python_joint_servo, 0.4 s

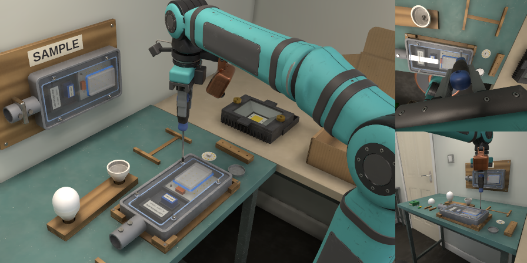R joints -3 -12 106 0 86 138, 534 24 216, 0 0 -100, 71 -71 0, 31. Camera -263 468 751, 71 -43 -55, -49 -87 5
arm.servo_j([-0.050, -0.207, 1.843, 0.002, 1.506, 2.405])
arm.gripper.move(0.031)

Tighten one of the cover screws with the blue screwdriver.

arm.servo_j([-0.053, -0.209, 1.844, -0.002, 1.502, 1.354])
arm.gripper.move(0.022)
